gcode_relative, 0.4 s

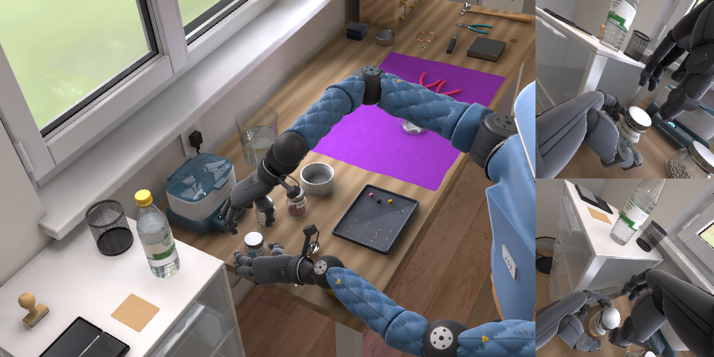R 670 -314 871, 0 0 -100, 99 -14 0, 63, tips 16 7 123, 27 86 124, 6 87 125, -13 40 66. L 669 -308 778, 15 -88 -44, -99 -17 0, 68, tips 16 -5 124, 27 -88 125, 6 -90 125, -13 -40 65. Camera 735 634 1847, -9 -74 -66, -97 21 -10

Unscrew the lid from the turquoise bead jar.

T1 G91 G1 X0.1 Y-0.3 Z0.6 A0.0 B0.0 C-1.7 S62.6
T2 G91 G1 X-1.5 Y5.7 Z3.6 A0.0 B0.0 C0.0 S64.9
T2 M100 (thumb) 0.2 -1.0 -0.6
